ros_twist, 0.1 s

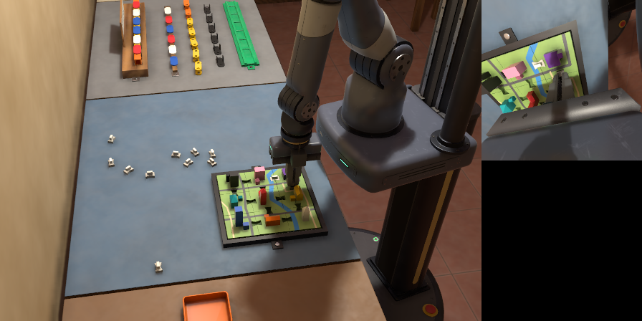R 291 53 888, 0 0 -100, -98 21 0, 5. Base. Camera 753 916 1768, -27 -71 -64, -93 36 -1

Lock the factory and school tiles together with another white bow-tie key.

twist: {linear: {x: -0.005, y: -0.002, z: -0.004}, angular: {x: 0.00, y: 0.00, z: 0.00}}
gripper: {position: 0.000}
cmd_vel: {linear: {x: 0.000, y: 0.000}, angular: {z: 0.00}}
